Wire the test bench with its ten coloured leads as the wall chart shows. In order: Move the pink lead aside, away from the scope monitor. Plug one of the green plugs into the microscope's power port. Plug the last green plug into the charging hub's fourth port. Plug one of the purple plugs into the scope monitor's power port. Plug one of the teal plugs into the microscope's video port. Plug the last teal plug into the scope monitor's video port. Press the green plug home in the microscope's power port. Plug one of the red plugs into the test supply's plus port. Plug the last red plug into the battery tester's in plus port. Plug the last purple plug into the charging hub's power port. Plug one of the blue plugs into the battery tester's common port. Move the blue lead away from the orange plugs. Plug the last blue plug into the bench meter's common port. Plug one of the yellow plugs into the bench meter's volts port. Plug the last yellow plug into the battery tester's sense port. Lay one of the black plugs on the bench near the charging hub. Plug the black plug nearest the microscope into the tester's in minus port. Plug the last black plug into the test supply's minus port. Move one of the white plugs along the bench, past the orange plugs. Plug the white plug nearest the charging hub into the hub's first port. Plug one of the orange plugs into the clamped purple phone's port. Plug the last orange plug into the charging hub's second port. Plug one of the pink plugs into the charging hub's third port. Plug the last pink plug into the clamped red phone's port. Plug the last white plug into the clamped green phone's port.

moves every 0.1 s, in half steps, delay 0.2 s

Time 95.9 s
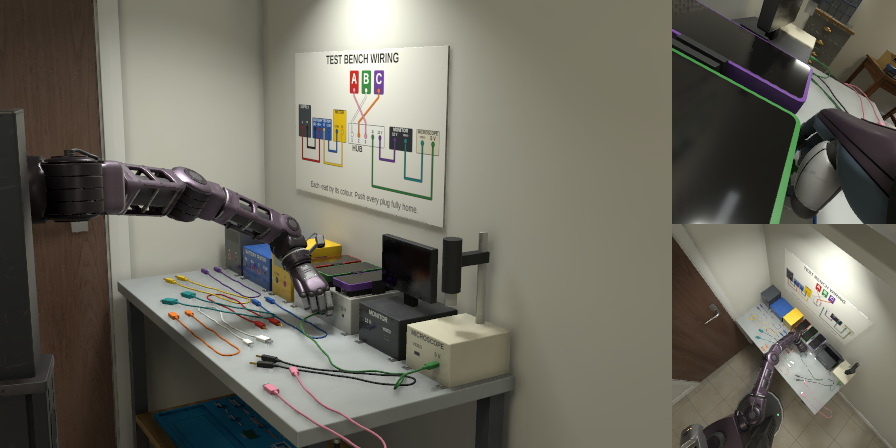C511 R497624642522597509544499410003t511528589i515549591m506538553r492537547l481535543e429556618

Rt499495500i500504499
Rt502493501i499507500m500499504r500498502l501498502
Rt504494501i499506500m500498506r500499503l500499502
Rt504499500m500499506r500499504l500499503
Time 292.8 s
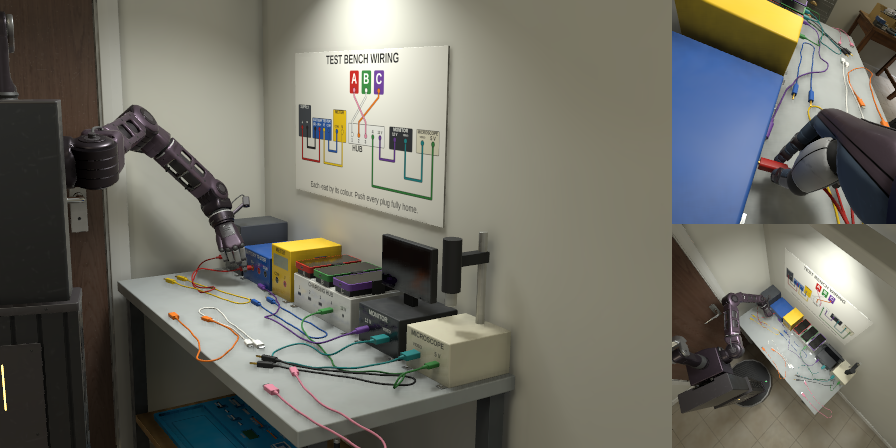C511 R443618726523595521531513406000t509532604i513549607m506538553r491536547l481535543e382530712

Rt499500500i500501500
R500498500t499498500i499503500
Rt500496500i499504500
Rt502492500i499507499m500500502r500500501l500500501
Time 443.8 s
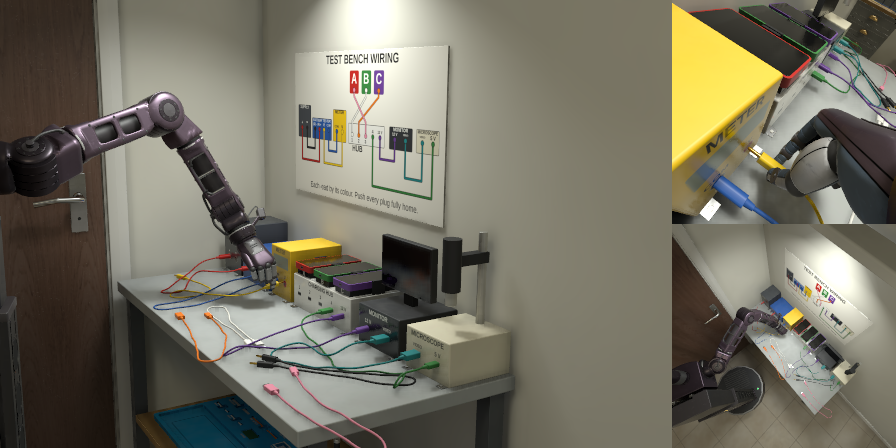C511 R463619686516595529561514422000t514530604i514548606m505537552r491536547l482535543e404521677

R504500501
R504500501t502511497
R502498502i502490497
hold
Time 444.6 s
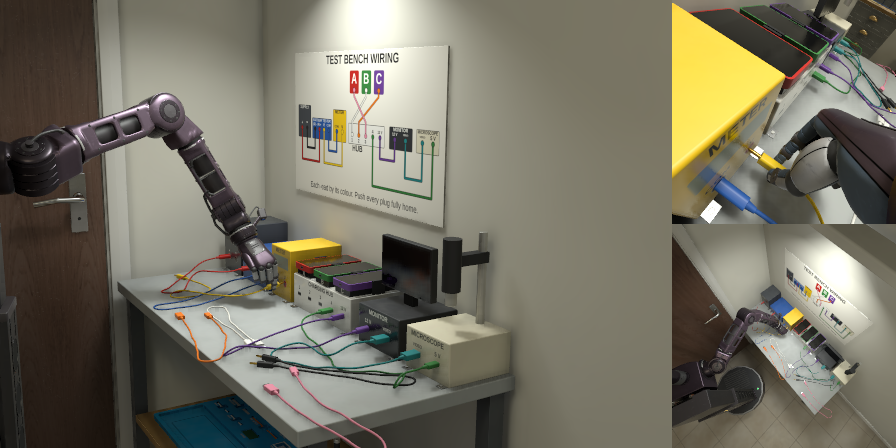C511 R464619686516595529561514422001t513530604i513548606m505537552r491536547l482535543e405521676

R498500498t504521491i501478489
R493500495t504515495i499484493
R493500495t504510497i500490496
R497500496
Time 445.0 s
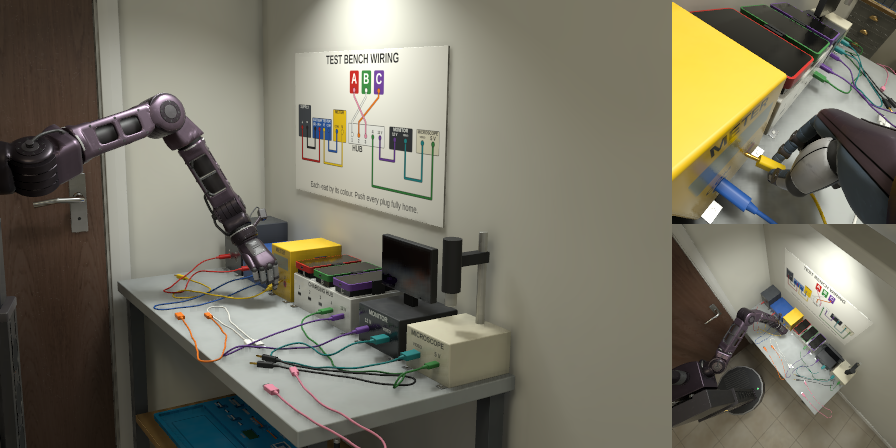C511 R464620686516595529561514422000t512530604i515547606m505537552r491536547l482535543e405521676

R504500499
R506500501t501511497
R504500501
Rt502513496i502488496
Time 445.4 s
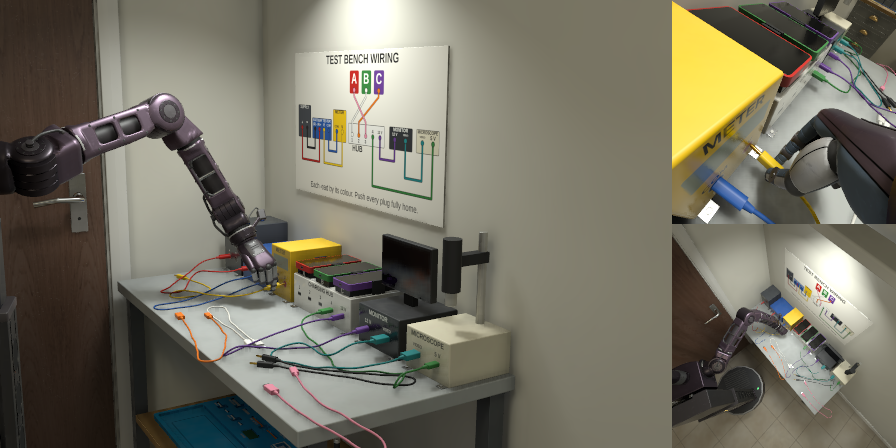C511 R464620685516595529561514422001t515529605i513548606m505537552r491536547l482535543e405522677

Rt502515494i502486494
Rt503517493i503483493
Rt503518493i504481492
R498498500t503521491i504478490
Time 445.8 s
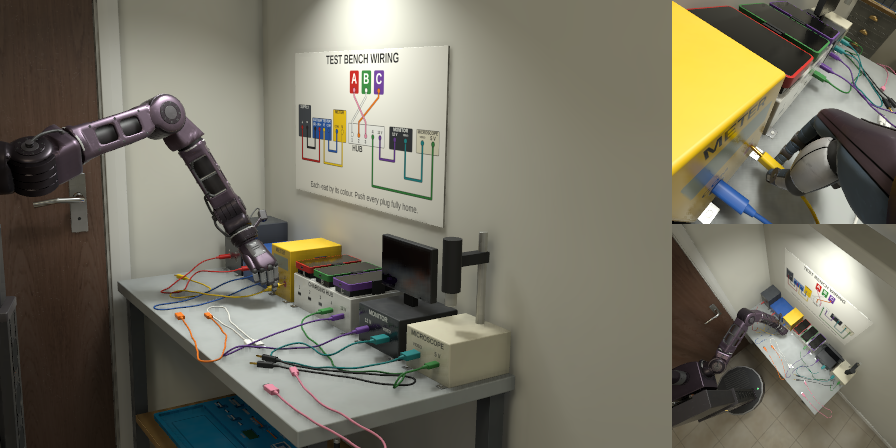C511 R465620685515595528561514422001t514529605i513548606m505537552r491536547l482535543e405522676

R496498499
R494498499
R494498501e504500497
R494498503t501514495i502484494e504500497
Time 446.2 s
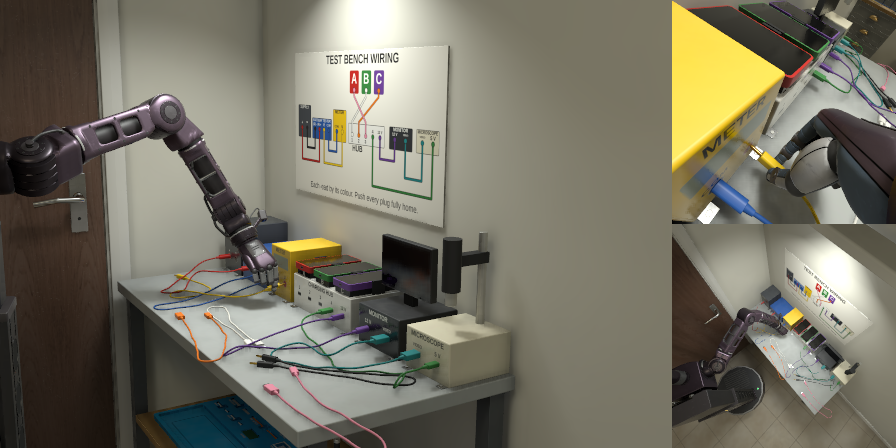C511 R464620685516595529561514422000t514530604i514548606m505537552r491536547l482535543e405522676

R496498501t501509497i501489496e506502497
hold
hold
hold
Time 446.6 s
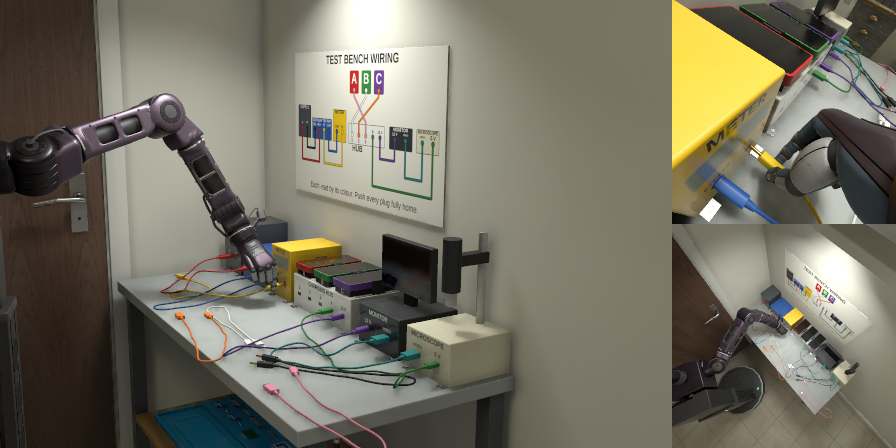C511 R464620686516595529561514422000t514530604i513548606m505537552r491536547l482535543e405521677

hold
R498498500
hold
R502498502
R505498503
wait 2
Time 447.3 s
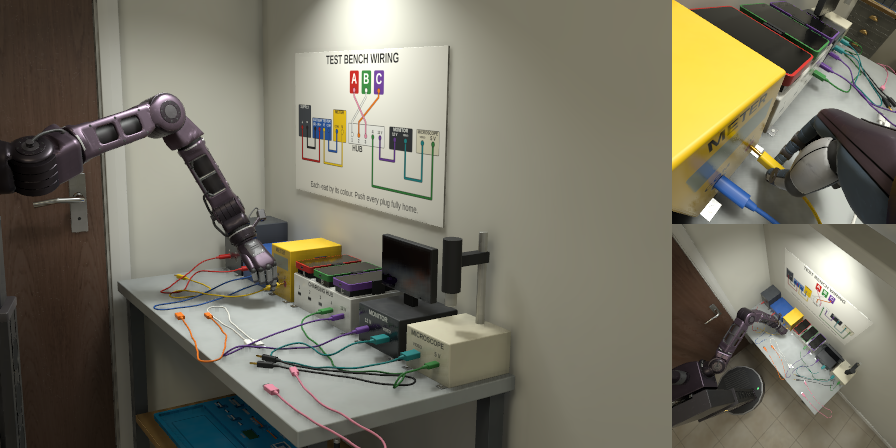C511 R464620686516595529561514422001t514529604i513548606m505537552r491536547l482535543e405521676

hold
R502498502
R504496501t500510497
R505496503
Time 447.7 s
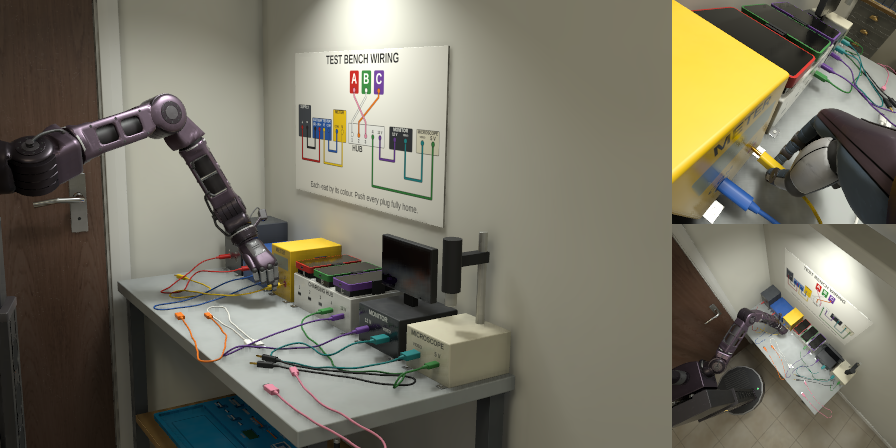C511 R464620686516595529561514422001t514529604i513548606m505537552r491536547l482535543e406522676

R507498503498500502500t500512496i502487495
R507498505t501515495i503485494
R507496505t502517494i503483493
R507496505500498502500t503519493i503481492
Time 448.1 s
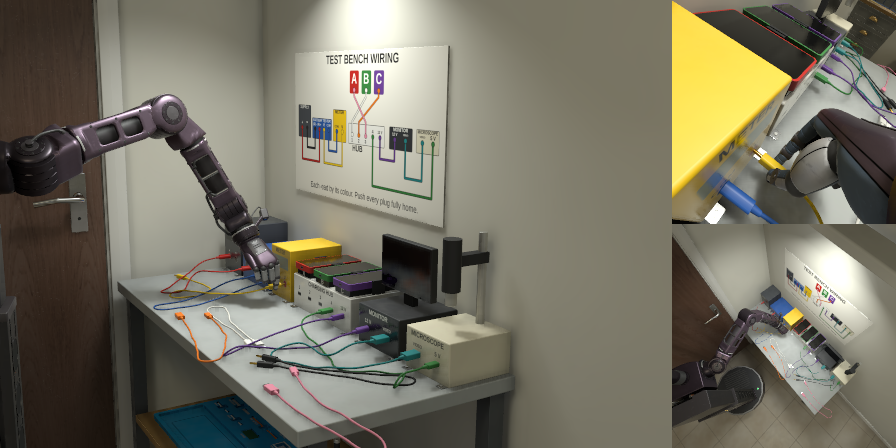C511 R465620687515595528561513422001t513529604i513548606m505537552r491536547l482535543e407522675

R505498503t503520492i503479491
R507498503t504517493i503482492
R507496507t504519492i502480490
R509498507500498502500t504520491i503479490
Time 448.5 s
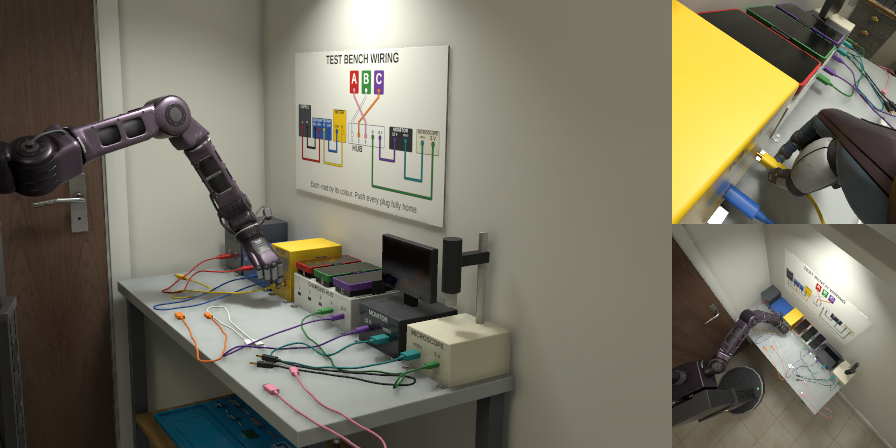C511 R466619687513595527561514422000t512531604i516547606m505537552r491536547l482535543e409522673

R509498507t506521491
R507498507
hold
hold
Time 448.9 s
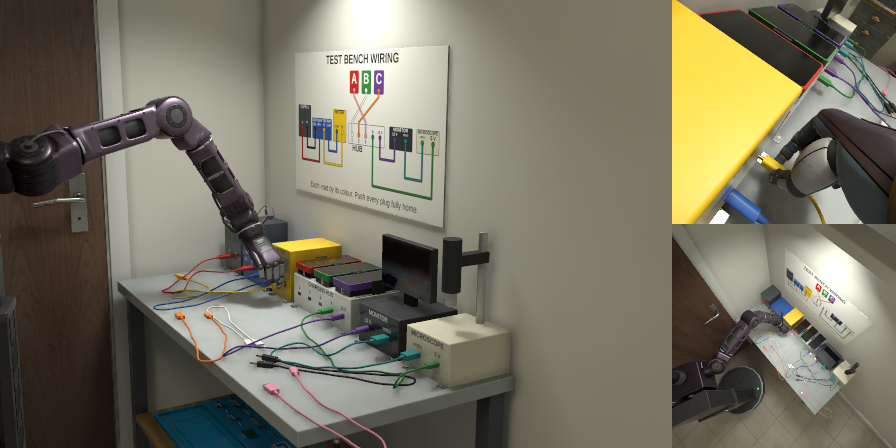C511 R467619687512596527561515422000t511530604i513547606m505537552r491536547l482535543e410522671

R501498504t508524489i505476488
R498498498500500498500t506520492i503481491
Rt501507498i501493498
Rt499499500i500501500
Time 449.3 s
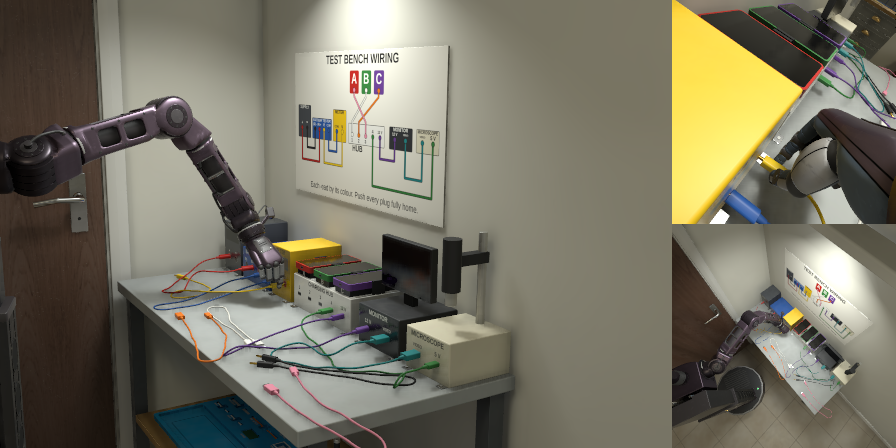C511 R467619687512596527561515422000t511530604i513547606m505537552r491536547l482535543e410522671

Rt499497500i499503500
Rt500495500i500505500
Rt501495500i499507499m500499504r500500503l500500502
Rt502497500i499504499m500499503r500499503l500499503
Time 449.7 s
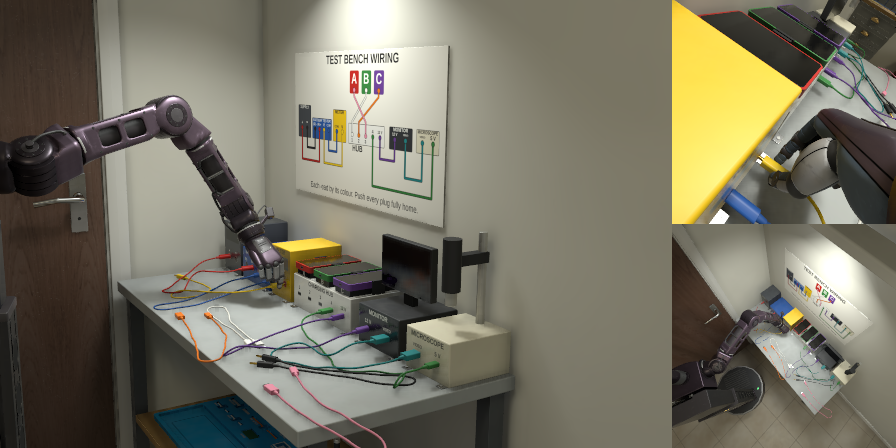C511 R467619687512596527561514422004t510527604i513549606m505537552r491536547l482535543e410522672

Rt501500500m500499506r500498506l501498505
R496500499500502500500t501501500
R491500495502506500500r500500503l500500502
R485500494502508498500i500499500m500500502r500500502l500500501
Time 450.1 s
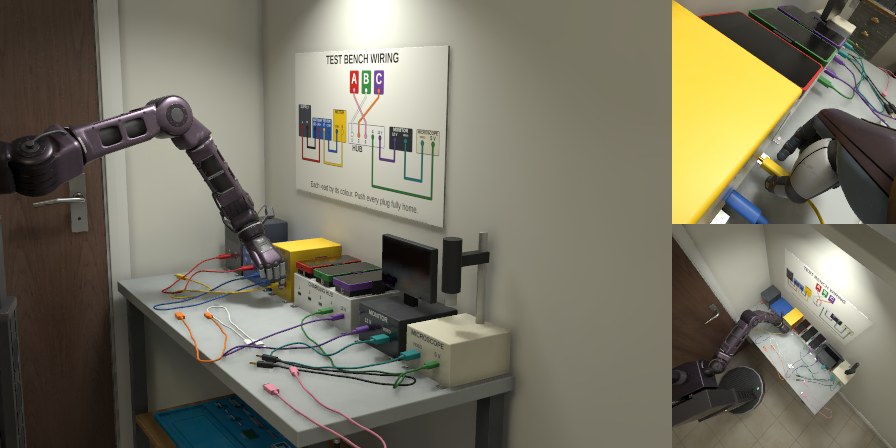C511 R467619687512596527561514422010t512523604i513555605m506536556r491535551l482534546e410522672

R483500493501510496500m500500502r500500502l500500501
R481500493501512496500
R481502493503512495500m500500502l500500501
R483502495503510495500
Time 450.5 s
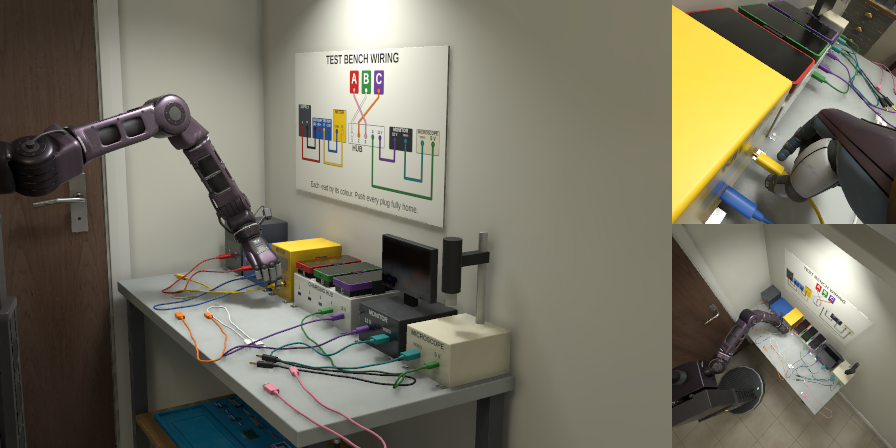C511 R465619686515595527557514419008t512524604i513555605m506536560r491534555l482533549e408521674

R489500494502508498500m500501501
hold
hold
Rt500505500i500496500
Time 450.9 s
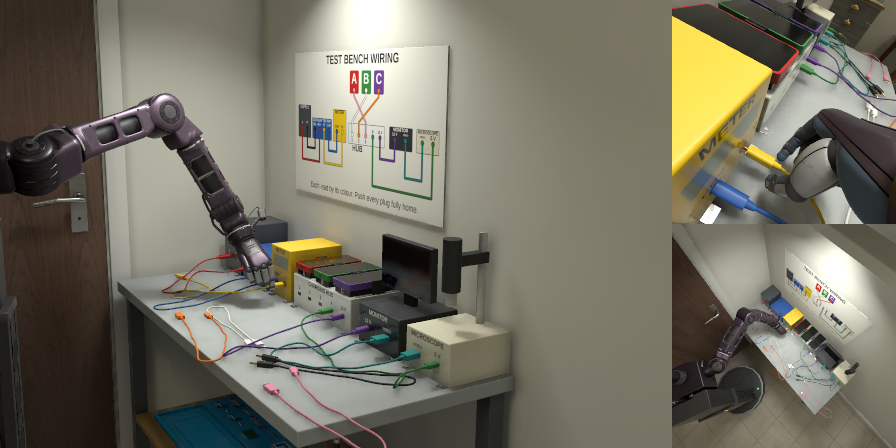C511 R463620685520594528552514416008t512524604i513554605m506536562r491534555l482533550e404521677

hold
Rt500505500i500496500
Rt500505500i500495500
Rt500504500
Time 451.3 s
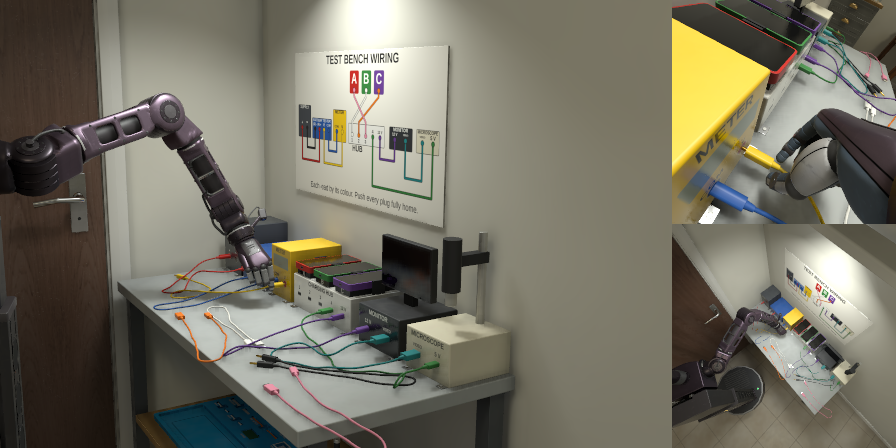C511 R463620685520594527551514415005t512526605i513552605m506537562r491534555l482533550e404521677

Rt500505500i500495500
Rt500505500i500495500
Rt500505500i501495500
Rt500507499i501493498
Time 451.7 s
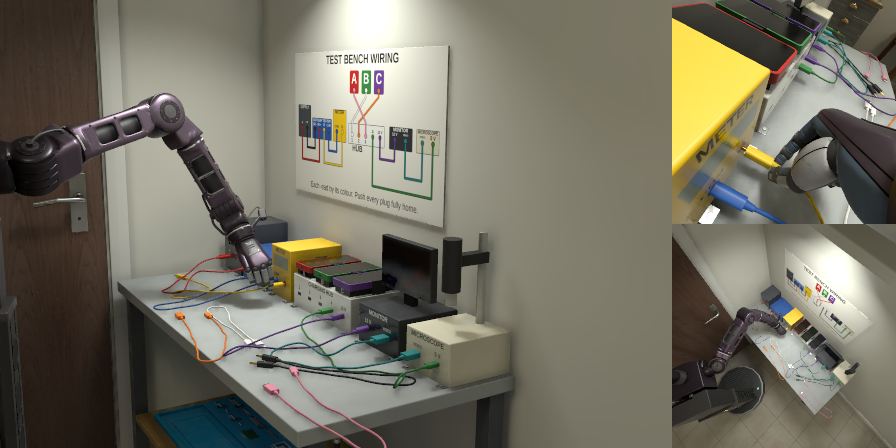C511 R463620685520594527551514415000t512532605i513547606m506537562r491534555l482533550e404521677

Rt500508499i501493498
Rt501513495i502487495r500500499l501500500
Rt503522490i505477490m500500497r500500497l501500498
Rt504531485i507469483
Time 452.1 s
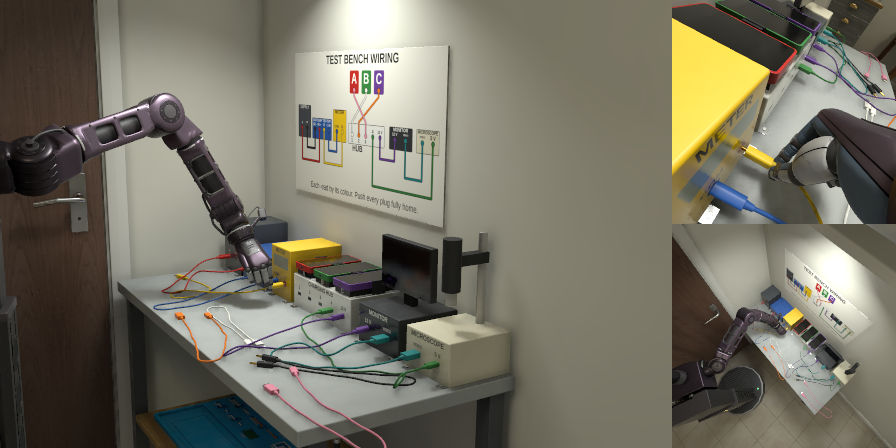C511 R462620685520594527551514415000t512534606i513546606m506537562r491534555l482533550e404521677

R502498502l501500498
R503498504m500500497r500500498l501500498
R503496506500502498500t506528486r500500498
R505498505500504498500m500500497r500500498l500500498
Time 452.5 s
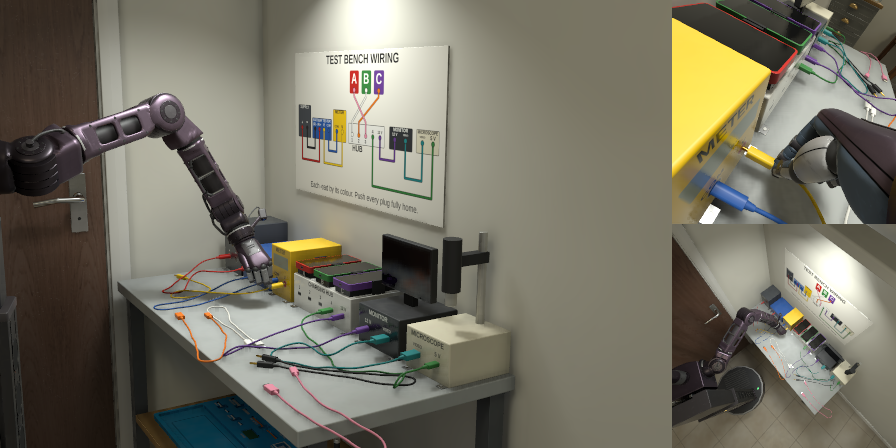C511 R463620685520594527551514415000t510538605i514540605m506537559r491534553l482533548e405521677

R507498507500508500500i506474485r500500498l500500498
R508498511502510500500m500500497r500500498
R510498511502508500500r500501498l500501498
R512500510502508498500r500501498
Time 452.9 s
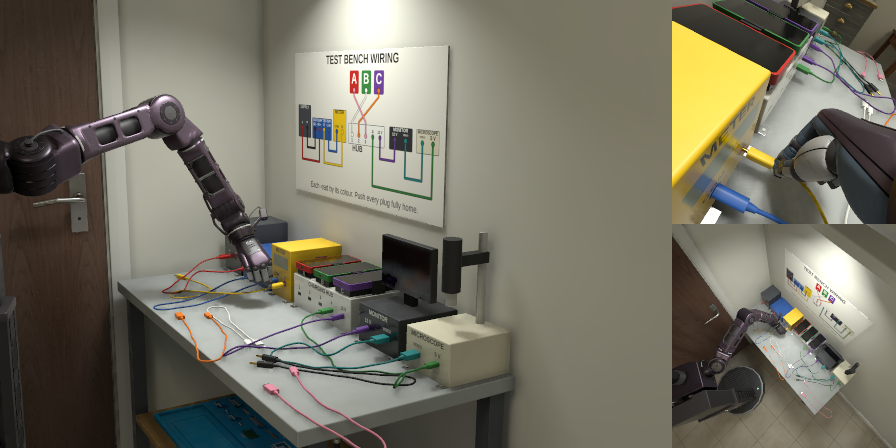C511 R463619685521594526548513413000t509539604i514541605m506537557r492534550l482533545e405522676

R514500512502506498500m500500498
R515500516502504498500m500500498r500501499l500501499
hold
Rr500501499
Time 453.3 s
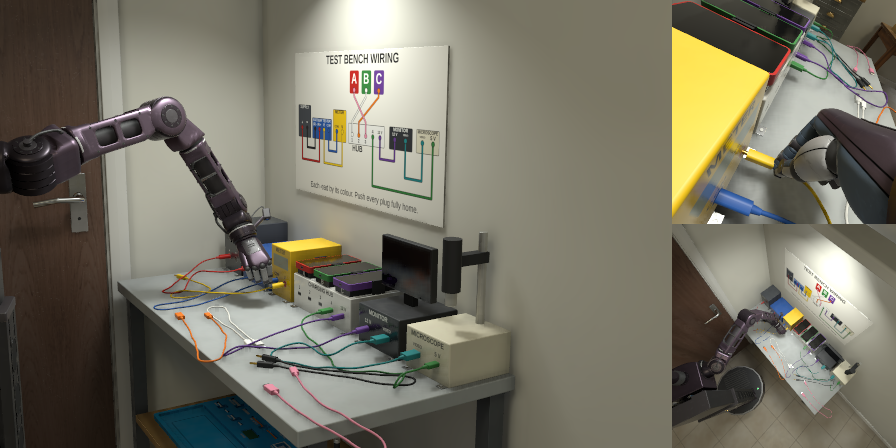C511 R463619686522595524542513410000t509539604i514541605m506538555r492535548l482534543e407523675

hold
Rm500500499r500501499
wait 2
R514498514
hold
R513498514
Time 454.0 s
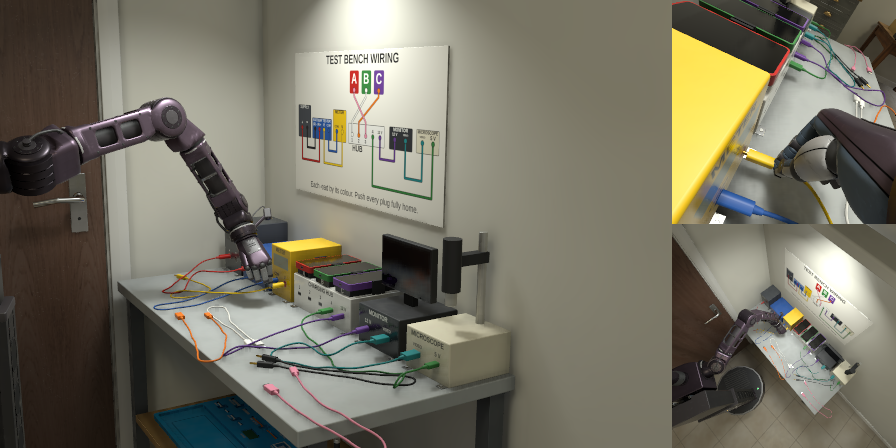C511 R463619686522595524541513410000t509539604i514541605m505538554r492536547l482535543e407524675

R510498512
hold
R506496509
hold
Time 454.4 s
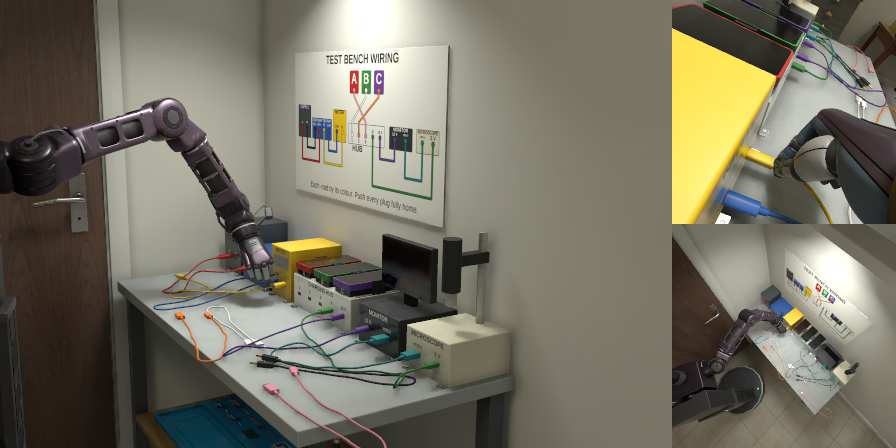C511 R464619687522595524541513410000t509539604i514541605m505538554r492536547l482535543e407524675

R508496509
hold
hold
hold
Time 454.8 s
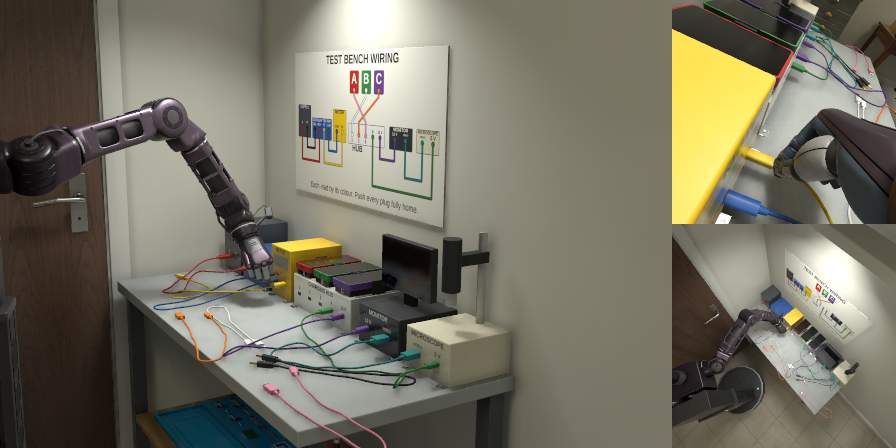C511 R464619687522595524541513410000t509539604i514541605m505538554r492536547l482535543e407524675

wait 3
R503498504502500498500
R498498500500500498500t507527487
R498498498t506518492i504483491m500499501r500499501l500500501
Rt504500498i500500498m500499505r500498505l500499503
R498498500t504488500i499512501m500497506r500499505l501498506
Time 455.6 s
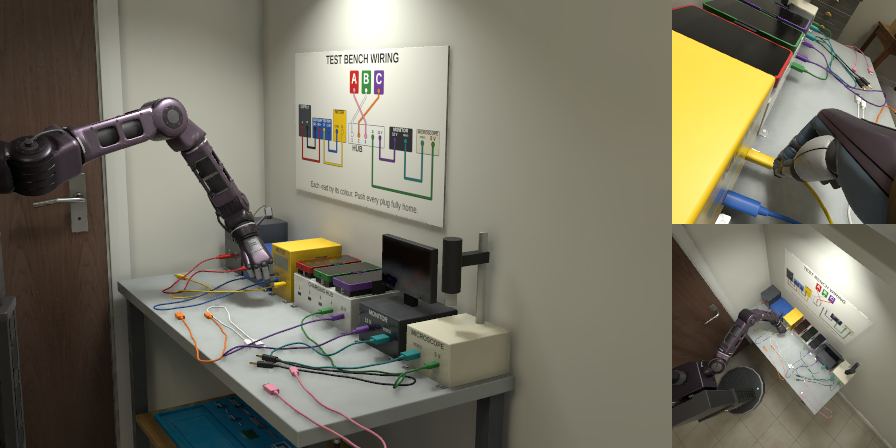C511 R464619687522594524541513410000t509539604i514541605m505538554r492536547l482535543e407523676

Rt503486500i498514501m500499507r500499507l500499504
Rt503488500i498515501m500500502
Rt500494500i498514501m500500502l500500501
Rt500499500i498513501m500501501l501499502
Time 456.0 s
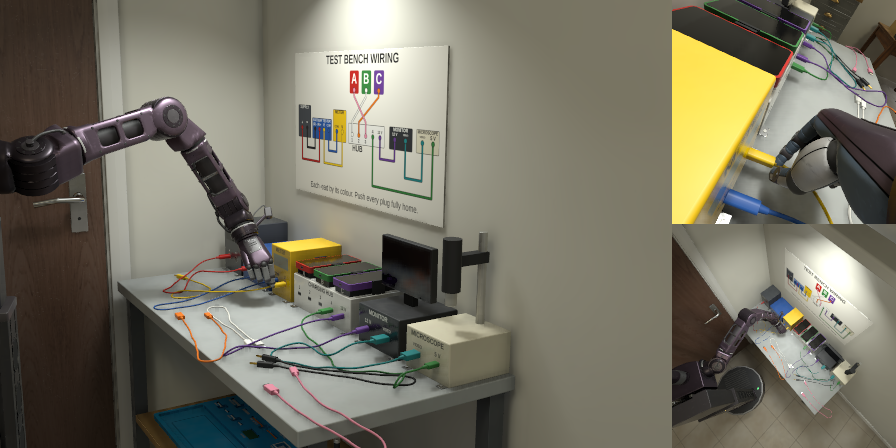C511 R464619687523594524541513410000t512529604i514546604m505536560r492534552l482533547e406523676

Ri499506500
Ri500497500
Ri501495500
Ri501495500
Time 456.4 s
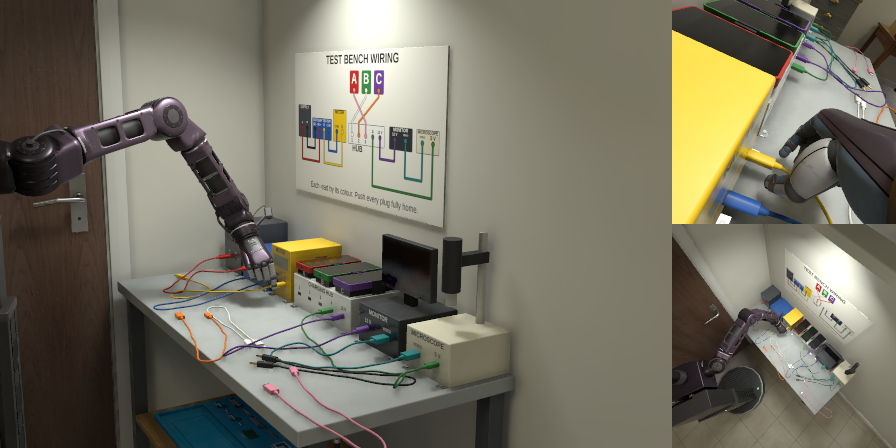C511 R464619687523594524541513410012t513524604i512560605m506537562r492534555l482532549e406523676

R498496498
R495486497
R491476495
R485466492500498500500
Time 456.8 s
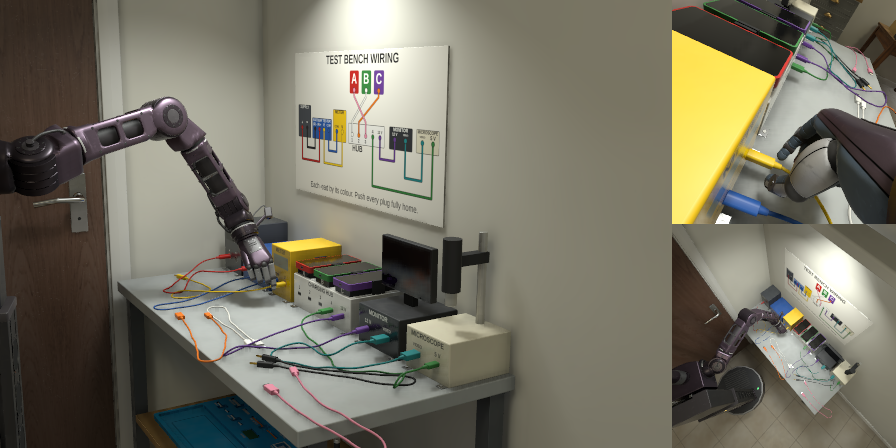C511 R464619687523594524541513410009t513524604i513555605m506537562r492534555l482532550e406523676

R478458488500494500500e488456490
R466452479500488500500
R457446473500484500500
R450442470498482500500
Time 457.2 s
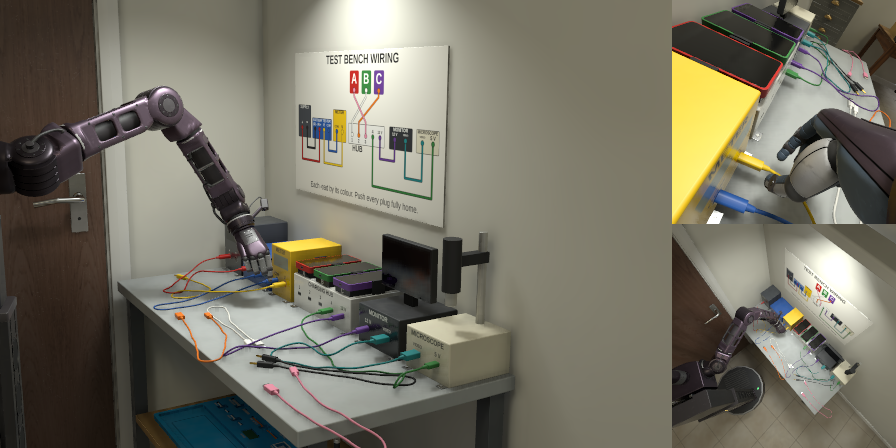C511 R461613685522594524543513411009t513524604i513555605m506537562r492534555l482532550e404516675

R455448471498484500500
R471468483500490500500
R488488492
hold
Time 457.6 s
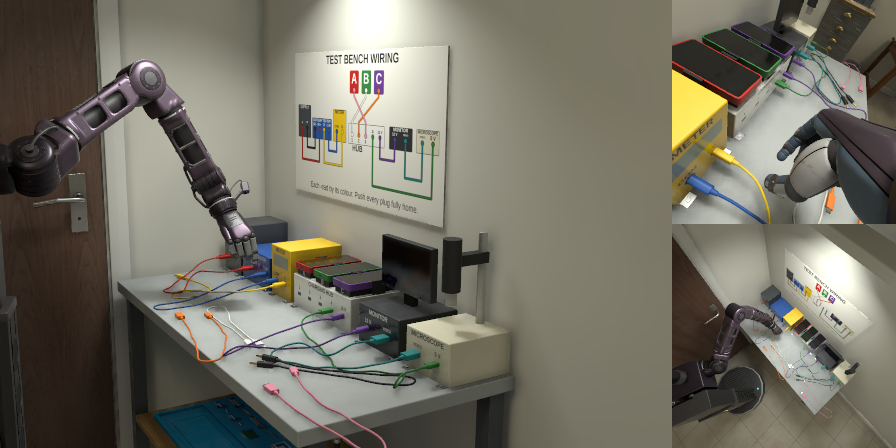C511 R452602680519594527553513416009t513524604i513555605m506537562r492534555l482532550e394503674

hold
R498498500
hold
R501494508502494498500
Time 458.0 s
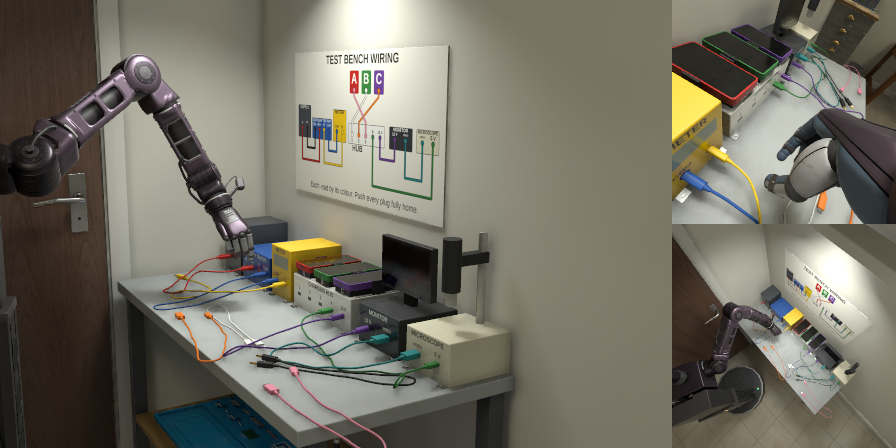C511 R451600679518594527555513417009t513524604i513555605m506537562r492534555l482532550e393501674

R510490523503484493500
R517482538504470489500e465512532
R516476556506458485500
R509470580505444481500
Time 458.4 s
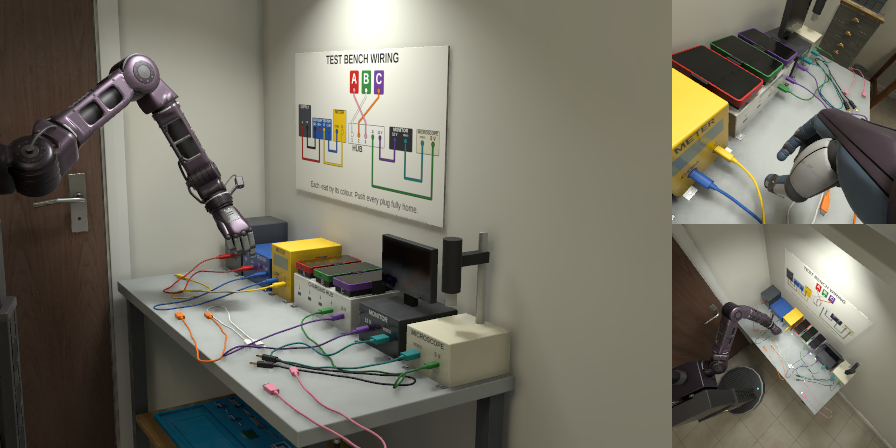C511 R452599681519594529559513420009t513524604i513555605m506537562r492534555l482532550e391501675

R496472596503432479500
R476476612501420480500e411558562
R450484622497410482500e410566554
R425496622493406485500e407580548
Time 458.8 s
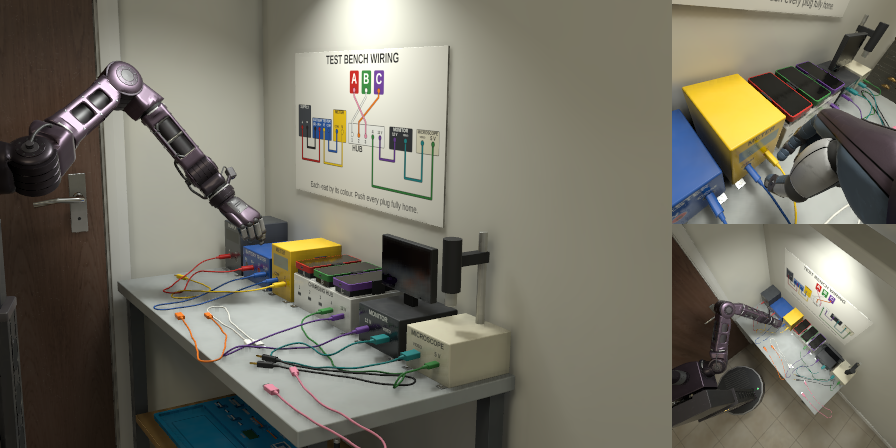C511 R454594697517591539585506448009t513524604i513555605m506537562r492534555l482532550e378507685

R399514612490404488500e407590540
R381532599488404492500e412594529
R375542576487412496500e426590517
R381544551488424500500e434580507
